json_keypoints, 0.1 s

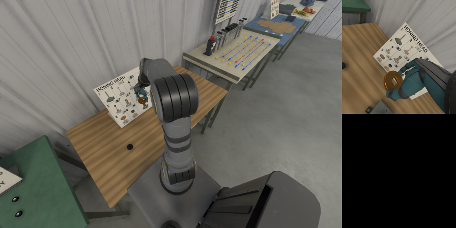R 443 -134 262, -21 3 -98, 97 10 -21, 34, tips 13 7 105, 12 70 105, 6 37 53. Base. Camera -9 105 761, 42 -43 -80, -72 -70 0
{"arm": {"points": [468.4, -138.3, 379.2, 416.7, -137.0, 267.7, 469.0, -131.5, 256.4], "thumb": [12.8, 7.4, 104.7], "index": [12.5, 70.2, 105.4], "middle": [5.5, 37.4, 53.4]}, "base": [0.0, 0.0, 0.000]}

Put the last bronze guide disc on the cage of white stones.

{"arm": {"points": [412.6, -211.3, 375.9, 380.4, -213.7, 258.7, 417.6, -203.4, 254.7], "thumb": [13.6, 21.2, 103.4], "index": [14.0, 56.4, 104.1], "middle": [5.5, 37.5, 53.4]}, "base": [-0.1, 0.0, 0.000]}
